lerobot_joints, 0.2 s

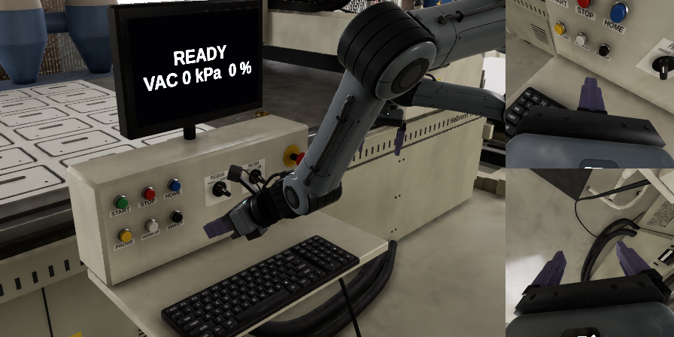R joints 32 -13 -33 70 54 -106 24, 534 9 134, -1 12 -99, 67 74 8, 94. L joints 17 89 -76 99 26 -32 -79, 424 634 122, 75 39 -54, 46 -89 0, 0. Torso joints 496. Base. Camera -365 1089 619, 76 -54 -37, -58 -81 -1
{"right_j1.pos": 31.6, "right_j2.pos": -13.0, "right_j3.pos": -33.0, "right_j4.pos": 69.9, "right_j5.pos": 53.9, "right_j6.pos": -106.0, "right_j7.pos": 24.4, "right_grip.pos": 100, "left_j1.pos": 16.9, "left_j2.pos": 88.9, "left_j3.pos": -76.1, "left_j4.pos": 99.2, "left_j5.pos": 25.9, "left_j6.pos": -32.1, "left_j7.pos": -79.5, "left_grip.pos": 0, "t1.pos": 496.1, "forward.pos": 0.0, "left.pos": 0.0, "turn_left.pos": 0.0}

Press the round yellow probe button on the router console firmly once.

{"right_j1.pos": 31.6, "right_j2.pos": -13.0, "right_j3.pos": -33.0, "right_j4.pos": 69.9, "right_j5.pos": 53.9, "right_j6.pos": -106.0, "right_j7.pos": 24.4, "right_grip.pos": 100, "left_j1.pos": 16.6, "left_j2.pos": 89.8, "left_j3.pos": -75.4, "left_j4.pos": 93.3, "left_j5.pos": 23.4, "left_j6.pos": -28.8, "left_j7.pos": -74.4, "left_grip.pos": 0, "t1.pos": 496.1, "forward.pos": 0.2, "left.pos": -0.2, "turn_left.pos": 0.0}
